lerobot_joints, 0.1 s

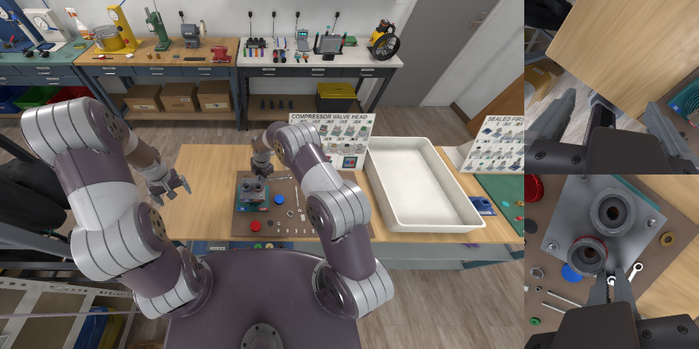R joints -23 49 22 70 0 40 -108, 500 3 130, -1 0 -100, 75 67 -1, 12. L joints 25 16 26 111 0 27 4, 364 332 216, 1 0 -100, 49 -87 0, 94. Torso joints 853. Base. Head 0 55. Camera 15 2 858, 57 0 -82, 0 -100 0
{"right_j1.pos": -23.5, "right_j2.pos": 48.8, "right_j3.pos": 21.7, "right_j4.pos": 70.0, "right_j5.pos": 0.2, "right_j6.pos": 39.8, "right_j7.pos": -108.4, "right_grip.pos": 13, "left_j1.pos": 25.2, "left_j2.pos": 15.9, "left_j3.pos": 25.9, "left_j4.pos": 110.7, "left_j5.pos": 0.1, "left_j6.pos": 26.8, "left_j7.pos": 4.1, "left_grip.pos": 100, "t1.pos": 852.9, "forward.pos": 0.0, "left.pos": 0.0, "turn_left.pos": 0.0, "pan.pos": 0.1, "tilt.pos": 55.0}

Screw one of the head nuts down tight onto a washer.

{"right_j1.pos": -23.5, "right_j2.pos": 48.9, "right_j3.pos": 21.7, "right_j4.pos": 69.8, "right_j5.pos": -0.2, "right_j6.pos": 40.2, "right_j7.pos": -82.1, "right_grip.pos": 8, "left_j1.pos": 25.2, "left_j2.pos": 15.8, "left_j3.pos": 25.9, "left_j4.pos": 110.7, "left_j5.pos": 0.1, "left_j6.pos": 26.8, "left_j7.pos": 4.2, "left_grip.pos": 100, "t1.pos": 852.8, "forward.pos": 0.0, "left.pos": 0.0, "turn_left.pos": 0.0, "pan.pos": 0.0, "tilt.pos": 55.0}
